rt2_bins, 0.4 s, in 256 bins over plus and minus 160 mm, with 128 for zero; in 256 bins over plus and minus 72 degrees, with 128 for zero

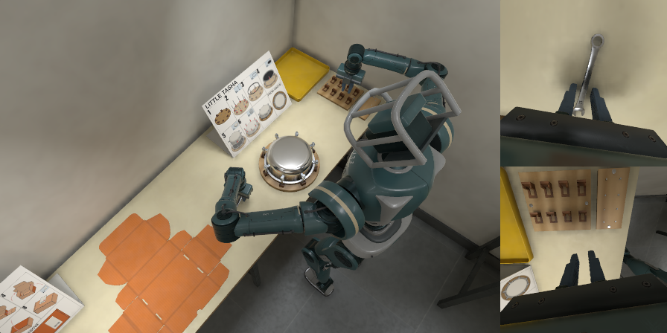R 458 -357 163, 0 0 -100, -94 -35 0, 18. L 426 309 12, 0 0 -100, 90 44 0, 27. Base. Camera -118 596 1381, 40 -27 -88, -64 -76 -6

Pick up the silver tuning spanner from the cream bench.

0 128 128 128 128 128 128 212 128 128 128 128 128 128 255 128 128 128
